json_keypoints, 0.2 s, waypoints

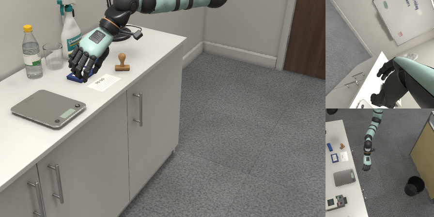R 449 -292 962, 5 -34 -94, 100 -3 7, 46, tips 15 17 124, 23 77 126, 5 78 125, -14 78 122, -35 79 109. Base. Camera 1395 374 1575, -77 -34 -54, -42 91 2
{"arm": {"points": [442.7, -250.6, 1074.4, 416.4, -290.7, 959.6, 481.9, -292.9, 964.2], "thumb": [15.1, 16.9, 124.1], "index": [23.2, 77.5, 125.5], "middle": [5.0, 77.7, 125.3], "ring": [-13.6, 78.2, 121.8], "little": [-34.7, 78.8, 109.3]}, "base": [0.0, 0.0, 0.000]}

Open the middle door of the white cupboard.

{"arm": {"points": [471.4, -223.1, 1050.9, 453.8, -293.8, 950.1, 519.4, -288.0, 956.2], "thumb": [15.0, 15.9, 124.1], "index": [23.3, 77.0, 125.6], "middle": [5.0, 76.4, 125.1], "ring": [-13.9, 78.0, 121.8], "little": [-34.4, 77.8, 109.3]}, "base": [0.4, -0.1, 0.000]}
